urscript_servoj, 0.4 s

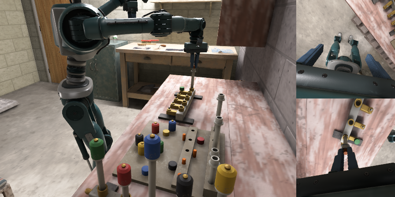R joints 93 20 -96 59 -84 87 -48, 594 -147 193, 0 0 -100, -100 6 0, 11. L joints 121 28 -82 115 -56 98 -88, 301 59 389, 0 0 -100, 0 -100 0, 110. Torso joints 482. Base. Camera 96 -1094 458, 23 89 -40, 97 -25 0
servoj([1.6318, 0.3507, -1.6840, 1.0246, -1.4718, 1.5239, -0.8443]) # right
rq_move(230) # right
servoj([2.1048, 0.4825, -1.4240, 2.0017, -0.9697, 1.7088, -1.5427]) # left
rq_move(0) # left
set_torso([0.482])
set_base([0.000, 0.000, 0.0000])

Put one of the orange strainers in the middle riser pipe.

servoj([1.6304, 0.3567, -1.6805, 1.0313, -1.4699, 1.5186, -0.8439]) # right
rq_move(200) # right
